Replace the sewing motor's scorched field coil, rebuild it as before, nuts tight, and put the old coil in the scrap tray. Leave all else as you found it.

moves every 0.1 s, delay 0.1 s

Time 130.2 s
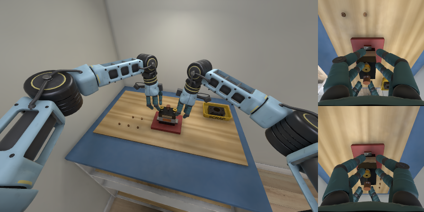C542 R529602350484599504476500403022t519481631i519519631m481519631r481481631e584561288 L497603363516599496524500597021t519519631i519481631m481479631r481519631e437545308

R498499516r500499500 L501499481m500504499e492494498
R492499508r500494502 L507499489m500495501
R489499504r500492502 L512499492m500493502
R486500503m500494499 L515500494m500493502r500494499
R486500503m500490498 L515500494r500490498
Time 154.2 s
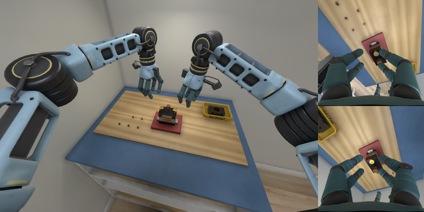C542 R533579347492599506441500420034t519475631i519525631m481525631r481475631e584550288 L492579360508600495560499580034t519525631i519475631m481475631r481526631e438535305

R515478493500483500500e507482494 L483479494499482500500
R510485495500488500500e503490497 L489486495500488500500
Re500495499
L498497498
hold
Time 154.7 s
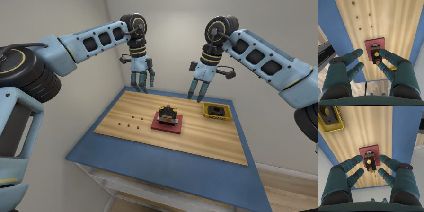C542 R539571345490599504460500408034t519475631i519525631m481525631r481475631e588543285 L486572359510599496539500592034t519525631i519475631m481475631r481526631e432531303

hold
hold
hold
hold
hold
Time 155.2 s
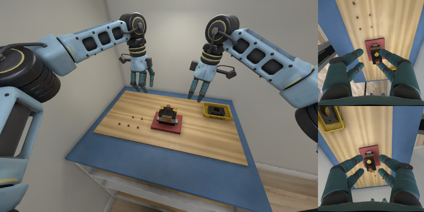C542 R539571345490599504460500408034t519475631i519525631m481525631r481475631e588543285 L486571359510599496539500592034t519525631i519475631m481475631r481526631e432531303

hold
hold
hold
hold
hold
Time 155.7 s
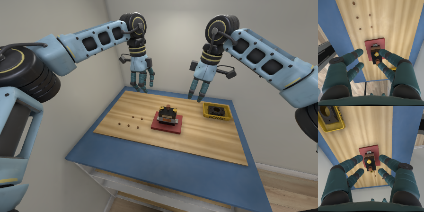C542 R539571345490599504460500408034t519475631i519525631m481525631r481475631e588543285 L486571359510599496539500592034t519525631i519475631m481475631r481526631e432531303

done
